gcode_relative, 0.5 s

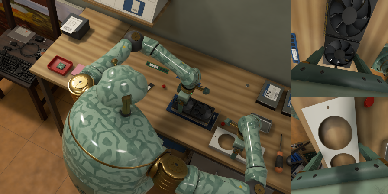R 522 -297 25, 1 0 -100, 95 32 1, 110. L 504 21 52, -1 0 -100, -95 -30 1, 91. Base. Camera -265 -467 1419, 40 39 -83, 73 -69 2

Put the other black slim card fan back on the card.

T1 G91 G1 X0.0 Y0.0 Z0.0 A0.0 B0.0 C0.0 S110.0
T2 G91 G1 X-0.4 Y-0.4 Z17.4 A0.0 B0.0 C0.0 S79.9
